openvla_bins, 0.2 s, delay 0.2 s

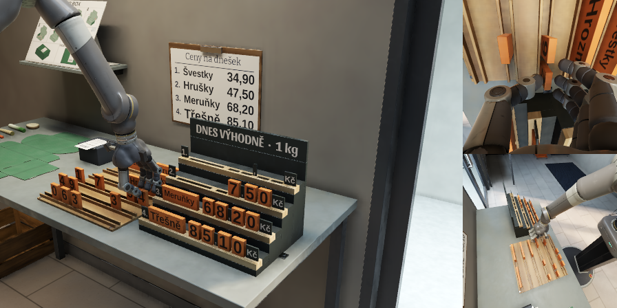R -287 114 1426, 10 88 47, 57 -44 69, 19, tips 0 -6 173, 30 39 178, 0 36 179, -30 37 178. Camera 1517, 0 -94 -34

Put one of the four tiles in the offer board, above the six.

128 129 128 128 128 128 33 128 128 128 128 128 128 128 128 128 128 128 128
